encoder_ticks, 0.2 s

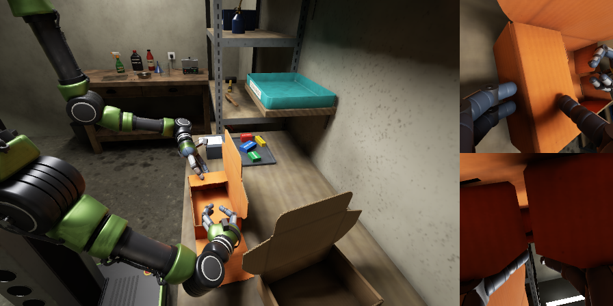R joints 13 15 41 93 -63 145, 520 -90 73, -6 98 -20, -100 -4 9, 16, tips 0 -17 146, 12 16 147, -12 16 147. L joints 10 -1 75 81 -89 45, 490 87 76, 40 -62 -68, -25 -78 57, 46, tips 0 33 145, 12 -30 147, -12 -30 146. Torso joints 816. Base. Camera 470 -558 599, 16 82 -55, 98 -18 1
2200,2214,2520,3108,1329,3694,16,0,-17,146,12,16,147,-12,16,147,2159,2032,2898,2970,1039,2565,46,0,33,145,12,-30,147,-12,-30,146,816,0,0,2048

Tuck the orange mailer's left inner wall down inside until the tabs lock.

2202,2238,2447,3136,1311,3658,18,0,-19,146,12,16,147,-12,17,146,2145,2029,2895,2966,1062,2555,46,0,33,145,12,-30,147,-12,-30,146,815,0,0,2048
